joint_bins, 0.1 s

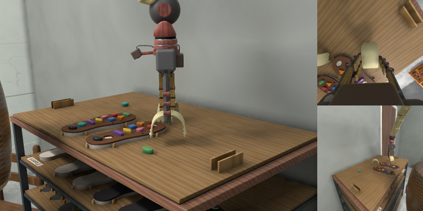R joints 49 31 33 74 0 41 -1, 454 -490 109, 0 0 -100, -75 -66 0, 53. Torso joints 347. Base. Camera -280 -1153 369, 71 67 -24, 68 -73 -3

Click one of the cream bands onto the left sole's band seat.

123 121 130 136 129 126 145 81 128 128 128 128
